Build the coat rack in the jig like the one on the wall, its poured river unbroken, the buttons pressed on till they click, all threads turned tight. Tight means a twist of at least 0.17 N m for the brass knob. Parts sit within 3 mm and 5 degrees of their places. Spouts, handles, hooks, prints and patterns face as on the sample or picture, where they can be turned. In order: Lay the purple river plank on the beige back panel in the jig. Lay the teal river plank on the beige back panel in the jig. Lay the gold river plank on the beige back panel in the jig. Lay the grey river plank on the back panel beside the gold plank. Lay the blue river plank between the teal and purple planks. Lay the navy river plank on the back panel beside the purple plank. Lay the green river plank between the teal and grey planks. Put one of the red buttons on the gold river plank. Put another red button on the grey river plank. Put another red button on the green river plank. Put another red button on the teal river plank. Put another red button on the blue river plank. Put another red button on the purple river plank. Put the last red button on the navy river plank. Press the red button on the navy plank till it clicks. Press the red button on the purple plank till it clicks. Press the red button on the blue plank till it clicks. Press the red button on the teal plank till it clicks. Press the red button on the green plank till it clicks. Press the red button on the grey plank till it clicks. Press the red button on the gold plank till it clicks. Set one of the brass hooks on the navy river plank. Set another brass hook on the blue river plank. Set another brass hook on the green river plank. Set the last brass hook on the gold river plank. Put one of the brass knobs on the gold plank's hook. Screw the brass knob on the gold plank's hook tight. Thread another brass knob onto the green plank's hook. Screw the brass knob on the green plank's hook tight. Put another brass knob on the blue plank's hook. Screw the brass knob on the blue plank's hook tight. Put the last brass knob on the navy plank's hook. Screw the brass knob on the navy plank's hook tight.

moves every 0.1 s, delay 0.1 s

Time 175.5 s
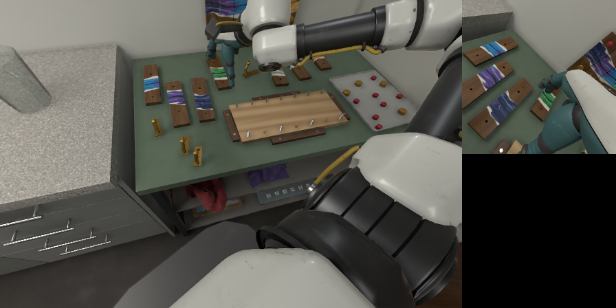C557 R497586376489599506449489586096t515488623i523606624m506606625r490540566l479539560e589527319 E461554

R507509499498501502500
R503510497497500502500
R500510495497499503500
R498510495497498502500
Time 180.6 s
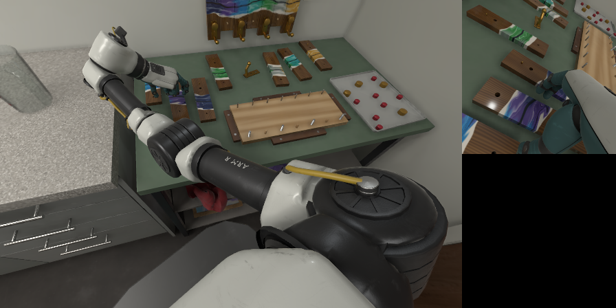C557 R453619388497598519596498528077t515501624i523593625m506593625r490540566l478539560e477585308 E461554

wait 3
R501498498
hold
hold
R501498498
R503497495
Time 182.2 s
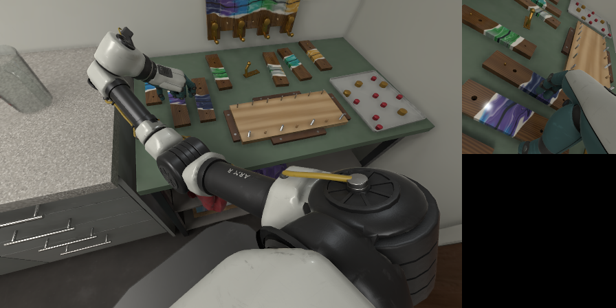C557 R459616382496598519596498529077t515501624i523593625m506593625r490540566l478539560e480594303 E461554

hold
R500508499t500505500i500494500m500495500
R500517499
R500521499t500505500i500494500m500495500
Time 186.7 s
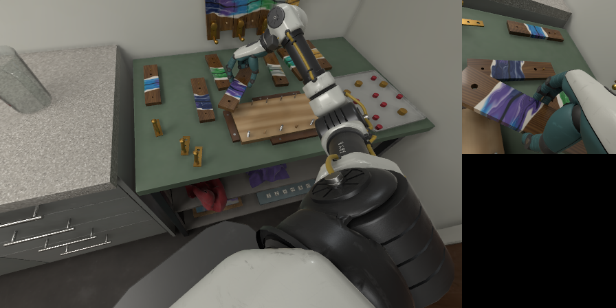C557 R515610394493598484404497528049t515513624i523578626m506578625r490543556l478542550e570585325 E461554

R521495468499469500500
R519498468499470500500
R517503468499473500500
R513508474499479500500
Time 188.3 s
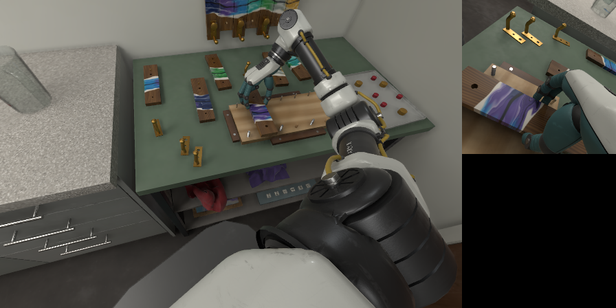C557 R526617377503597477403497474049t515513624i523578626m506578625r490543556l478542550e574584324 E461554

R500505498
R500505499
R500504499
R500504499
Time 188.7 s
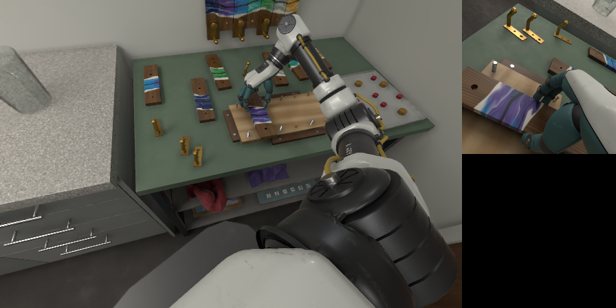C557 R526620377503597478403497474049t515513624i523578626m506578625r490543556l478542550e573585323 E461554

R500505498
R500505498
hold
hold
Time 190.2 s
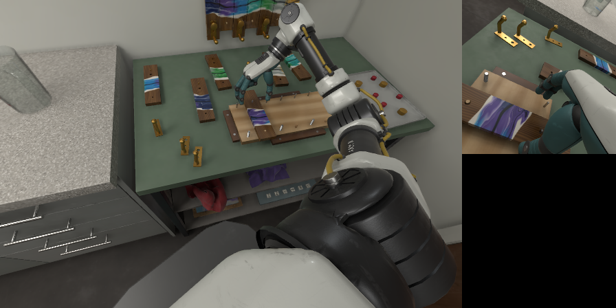C557 R522611379500597477401497487076t515501624i524593626m506593625r490541561l479539556e574582324 E461554

R473494515501531500500r500500502
R475498515501532500500r500500502
R477500515501533500500r500500502l500500501
R479500515501533500500r500500502
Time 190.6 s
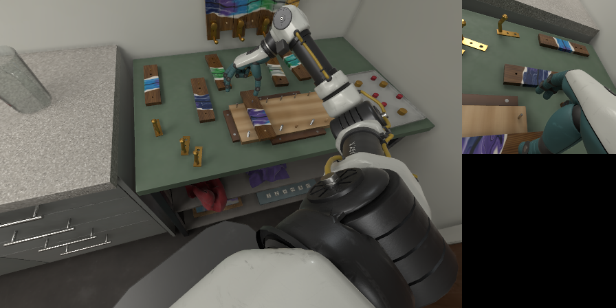C557 R511610386491598480405498532077t515501624i524593626m506593625r490541564l479539559e576584322 E461554

R482500514501532500500r500500502
R484500513501532500500
R487499513501532500500r500499501
R489500512501532500500
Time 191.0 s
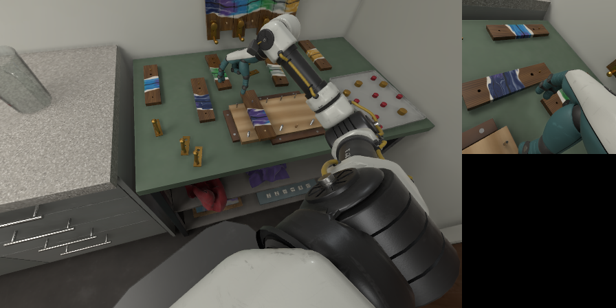C557 R504611393483598487430498571077t515501624i524593626m506593625r490541566l479539559e573591320 E461554

R492500512501532500500
R494499512500532500500
R496499512500532500500
R499500511500532499500
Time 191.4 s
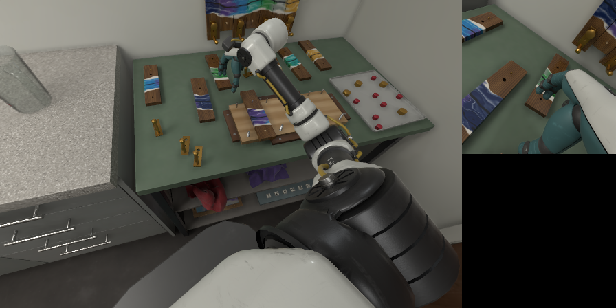C557 R502611398479598494463497593077t515501624i524593626m506593625r490540566l479539559e564599318 E461554

R502500510500532499500
R504500510500532499500
R506500509500532499500
R509500509500532499500
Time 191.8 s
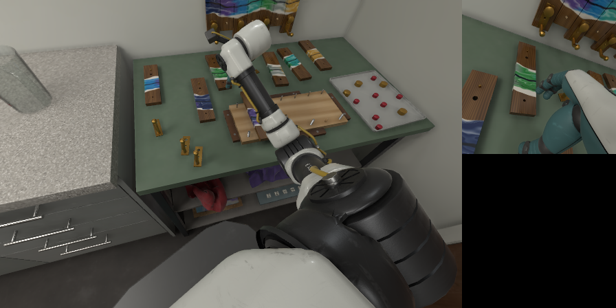C557 R503612403479598504508497600077t515501624i524593626m506593625r490540566l479539559e548607317 E461554

R512500509500532499500
R514500509499532499500
R516500509499532499500
R518499509499532499500
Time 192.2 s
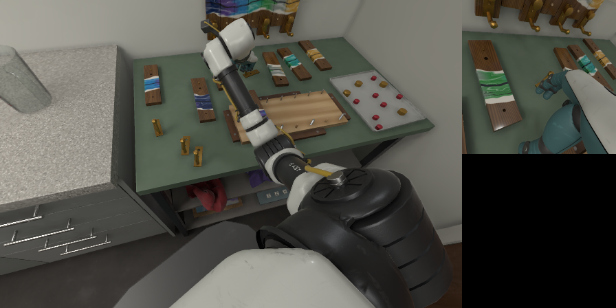C557 R508612408483598513552498585077t515501624i524593626m506593625r490540566l479539559e534608318 E461554

R521500508499532499500
R523499507500531499500
R526500507500532499500
R528499507500531499500
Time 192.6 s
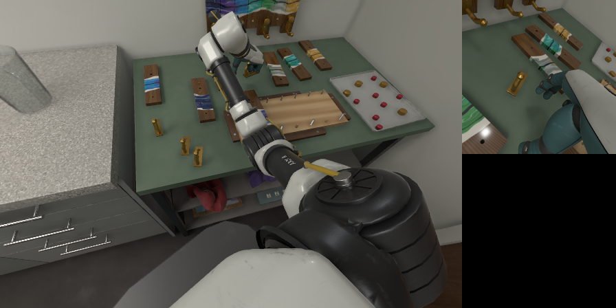C557 R519613412492598518588498548077t515501624i524593626m506593625r490540566l479539559e525602323 E461554

R528499506500528500500
R525498505500525500500
R520498503499519500500
R514498502500513500500
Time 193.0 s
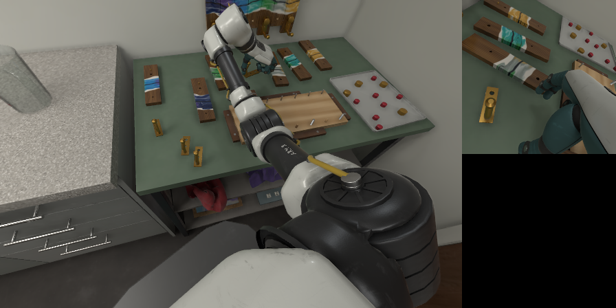C557 R530613415499598519599498514077t515501624i524593626m506593625r490540566l479539559e523594329 E461554

R508498500500507500500
hold
hold
hold
B499499500
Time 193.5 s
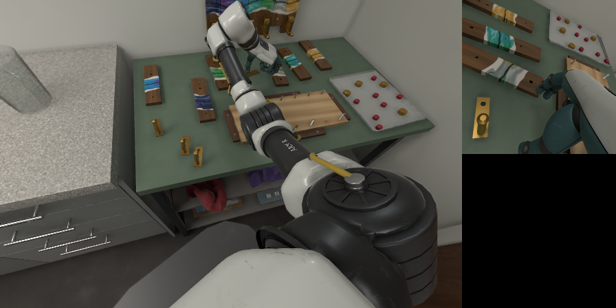C557 R532613416500598519600498507077t515501624i524593626m506593625r490540566l479539559e523592330 E461554

B498495502
B496491504
B494486506
R502499499 B492482507
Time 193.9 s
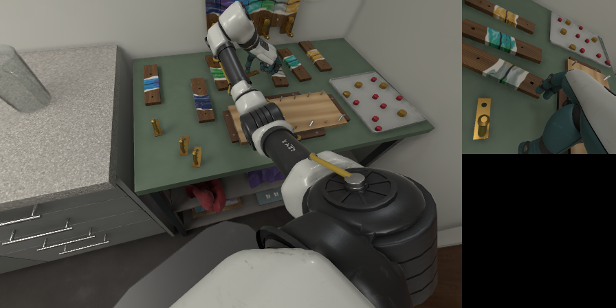C557 R532613416500598519600498508077t515501624i524593626m506593625r490540566l479539559e524593330 E462554

B491477509
B489473510
B487469512
B485466513
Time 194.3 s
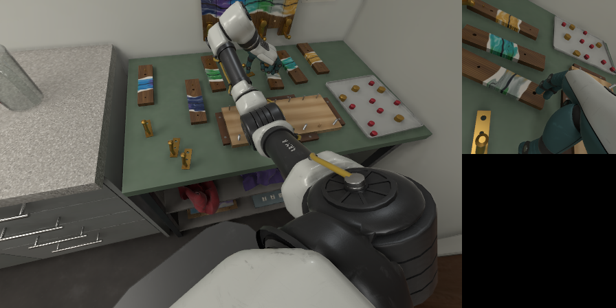C557 R533613416500598519600498508077t515501624i524593626m506593625r490540566l479539559e523593329 E461554

B485463514
B484461516
B483459517
B482457517
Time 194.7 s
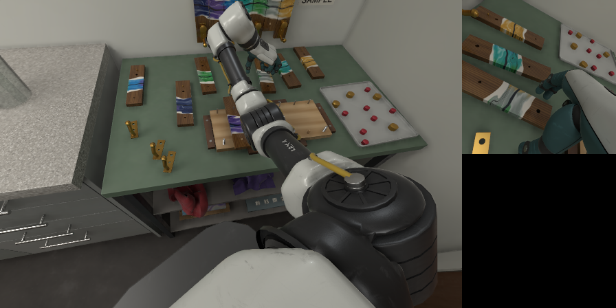C557 R532613416500598519600498508077t515501624i524593626m506593625r490540566l479539559e522593329 E461554

B481455517
B481455518
B481455518
B482456517
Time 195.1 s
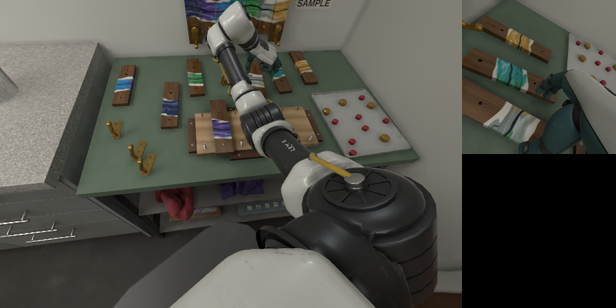C557 R532613416500598519600498508077t515501624i524593626m506593625r490540566l479539559e523593330 E461554

B482456517
B483458517
B483460516
B485463514
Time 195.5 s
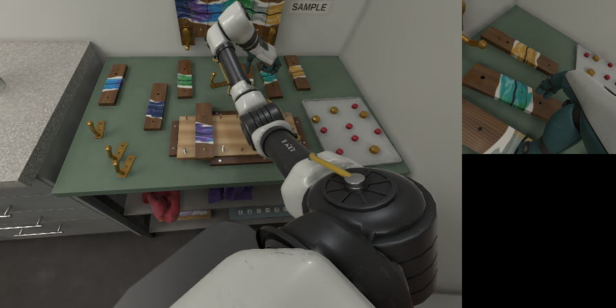C557 R532613416500598519600498508077t515501624i524593626m506593625r490540566l479539559e521593329 E461554

B486465513
B487469513
B488472511
B490477509
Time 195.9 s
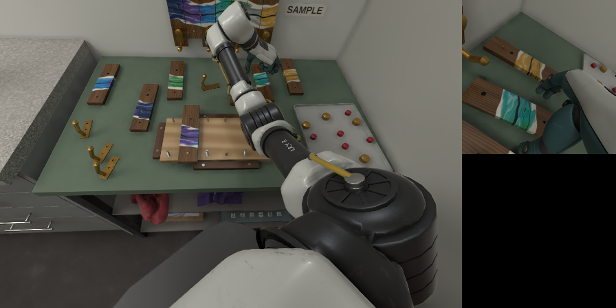C557 R532613416500598519600498508077t515501624i524593626m506593625r490540566l479539559e522593329 E461554

B492481508
B494485506
B496490504
B498495502
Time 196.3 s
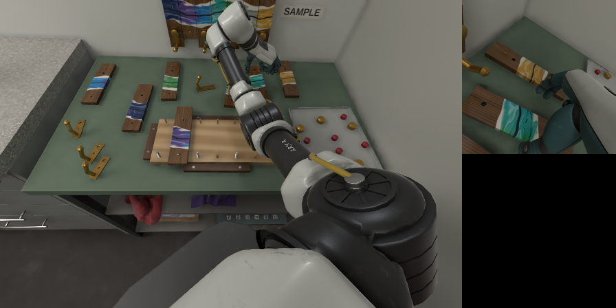C557 R531613415500598519600498508077t515501624i524593626m506593625r490540566l479539559e522593329 E461554

hold
hold
hold
hold
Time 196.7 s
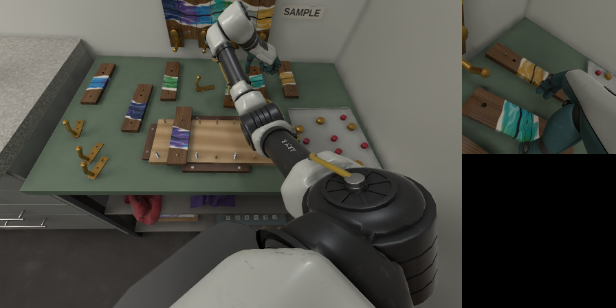C557 R532613416500598519600498508077t515501624i524593626m506593625r490540566l479539559e523593330 E461554

hold
R501510498t500505500i500496500m500495500
R501521498
R500527498t500505500i500496500m500495500
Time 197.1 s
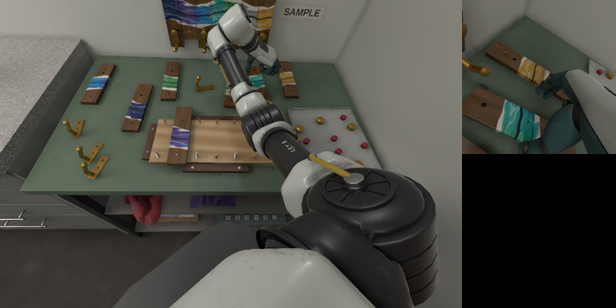C557 R532618415500598519600498508070t515504624i524590626m506589625r490540566l479539559e524594329 E461554

R500524499t500505500i500496500m500495500
R500519498t500505500i500496500m500495500
R500512498t500504500i500496500m500495500
R500506498t500504500i500496500m500495500
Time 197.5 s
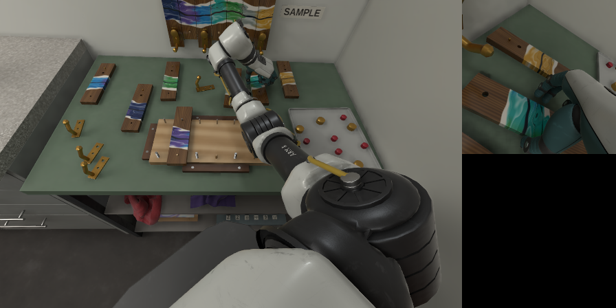C557 R532626415500598519600498508060t515509624i524586626m506584625r490540566l479539559e524597327 E461554

Rt500504500i500496500m500495500
Rt500499500i500496500m500495500
R499499499i500495500m500495500
Ri500495500m500495500
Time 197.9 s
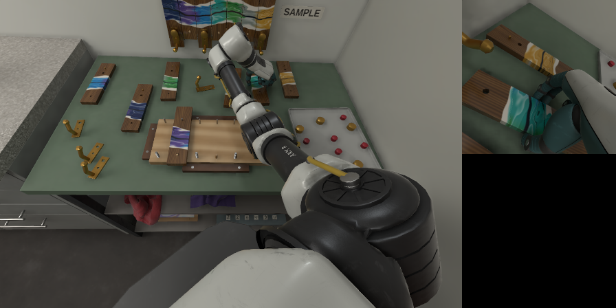C557 R532627416501598519600498508054t515511624i524581626m506580625r490540566l479539559e524597327 E461554

Ri500495500m500501500
Ri500494500m500501500
Rt500502500i500499500m500499500
Rt501509499i500497499m500495499r500500499l500500499
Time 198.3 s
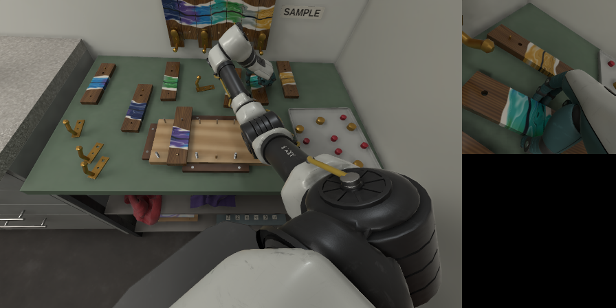C557 R532627416501598519600498508053t515509624i524576626m506579625r490540566l479539559e524597327 E461554

Rt501516499i499495499m500492499r500500497l501500497
Rt501519498i499491498m500492498
Rr500500497l501501497
Rt501518498i499489498m500491498r500500497l501500497
R500494499r500500497l500500498
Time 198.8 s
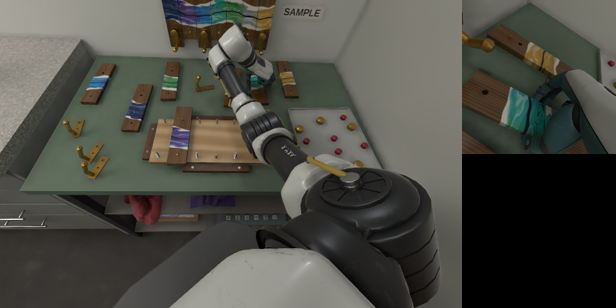C557 R532627416500598519600498508049t515512624i524576625m506576625r490540562l479539556e524597327 E461554

R500487499r500500497l500500498
R498480500500496500500
R495477501498488500500t501519498r500501497l500501498
R492479502496481500500
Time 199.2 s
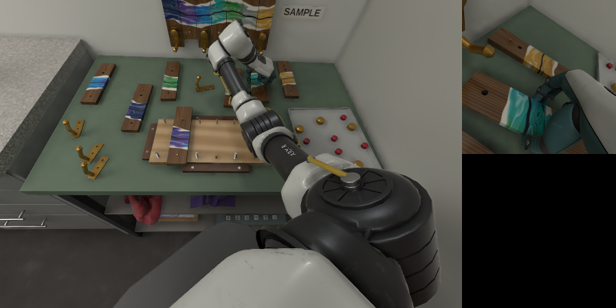C557 R532624416500598519600498510049t515512624i523576625m506576625r491540559l479539554e524596327 E461554

R489484504495475500500
R487489504495471500500r499501499l500501499
R487491503495470501500
R487492501495470502500
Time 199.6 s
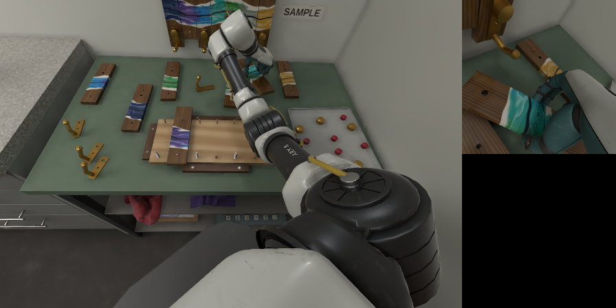C557 R527618417495599511590500543049t515512624i524576625m506576625r490541557l479540552e526597327 E461554

R487493500495469503500r500502499l500501499
R487495498495470503500
R487495497495470504500
R486495495496470505500
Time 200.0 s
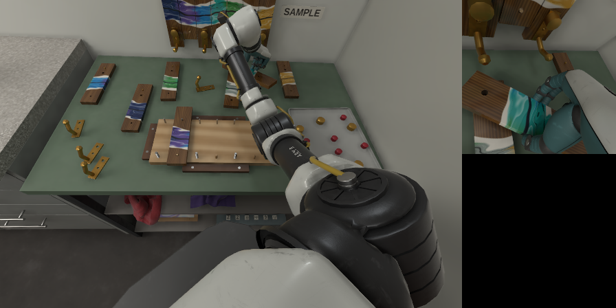C557 R521616417488599498559509580049t515512624i524576625m507576625r490543556l478542551e533598327 E461554

R486495493496470505500
R487495491496471505500
R487494490496470506500
R486495487497470506500
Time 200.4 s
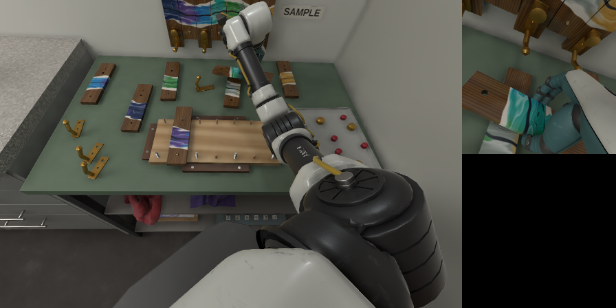C557 R515615414485598486519517597049t515512624i524576625m507576625r490543556l478542551e540597327 E461554

R486495485498470506500
R487495482498470507500
R487494479498471507500
R487495476499470507500
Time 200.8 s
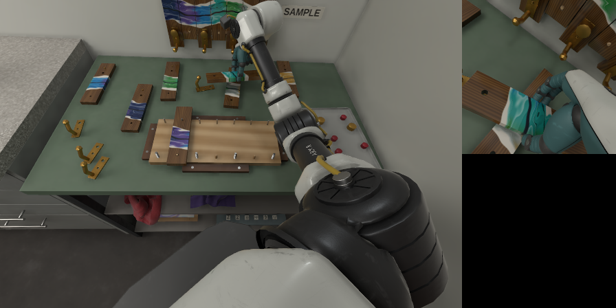C557 R510613409485596477480520596049t515512624i524576625m507576625r490543556l478542551e546595327 E461554

R486494473500470507500
R487494469500471507500
R487494465500471507500
R487495461502470507500
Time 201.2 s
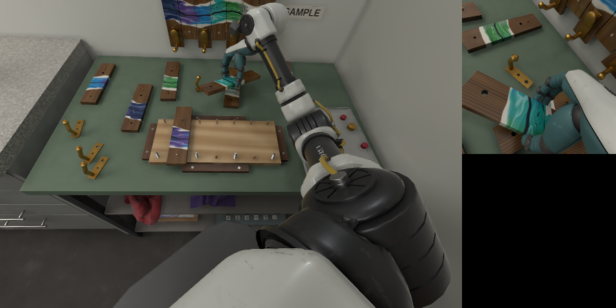C557 R504612396488594469436516575049t515512624i524576625m507576625r490543556l478542551e556594326 E461554

R486494456503470507500
R487494451504471506500
R488494447505472505500
R489495445505473505500
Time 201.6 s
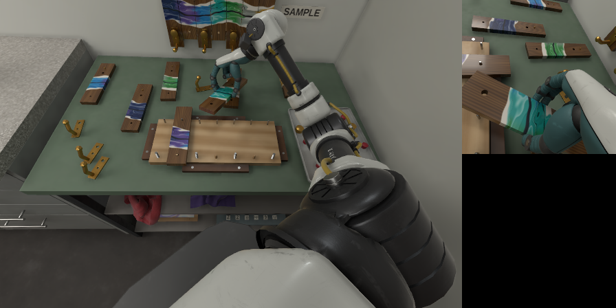C557 R498610378493595470409506541049t515512624i524576625m507576625r490543556l478542551e567593322 E461554

R489496444506475504500
R491499447506478503500t502519498
R493504453506483502500
R494508464504488502500
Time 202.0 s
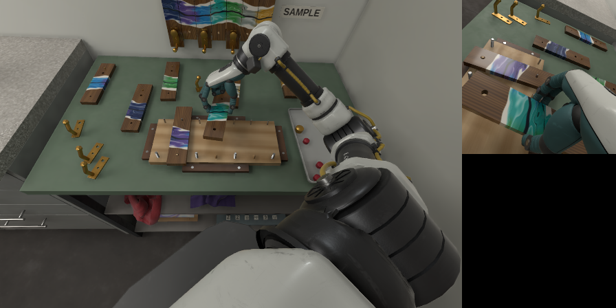C557 R495610359497597477401500512049t515512624i524576625m507576625r490543556l478542551e575590319 E461554

R496510479502493501500
R498508491501497500500
R499504497
hold
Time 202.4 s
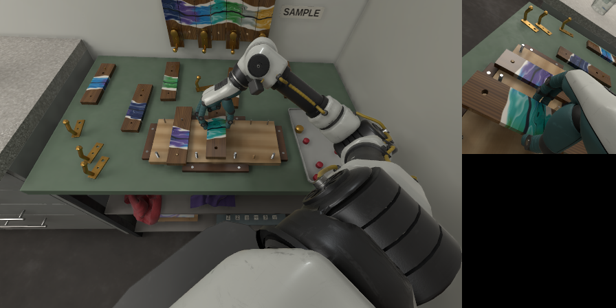C557 R493614349498598481400498499049t515512624i524576625m507576625r490543556l478542551e580590315 E461554

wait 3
R499498499
hold
hold
R499502500
R498505500
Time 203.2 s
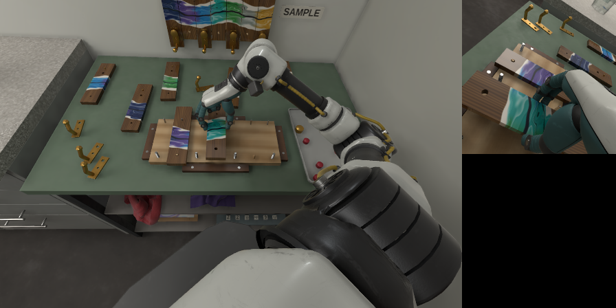C557 R493614349498598481400498499049t515512624i524576625m507576625r490543556l478542551e579591315 E461554

R499506499501500499500
R500504499
R500504499
R499504499
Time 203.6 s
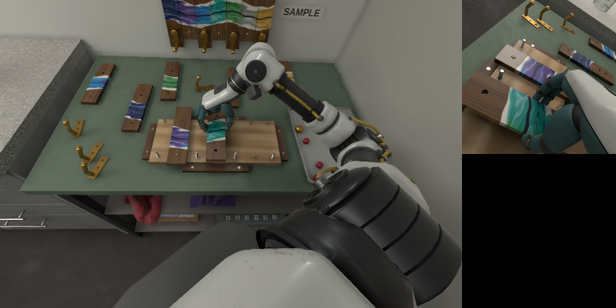C557 R493617349499598482400499499049t515512624i524576625m507576625r490543556l478542551e578594314 E461554

R499505499
R499505499
R500505499
R500505499
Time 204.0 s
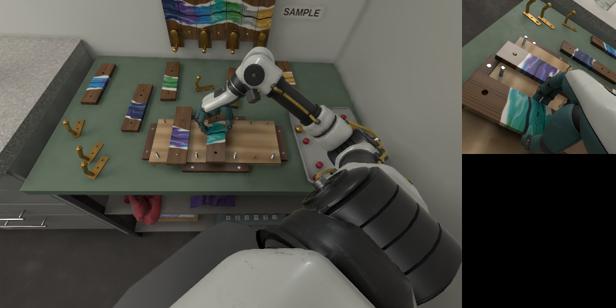C557 R493620349499598482400499499049t515512624i524576625m507576625r490543556l478542551e577596313 E461554

R499505499
R499504499
R499502499
hold
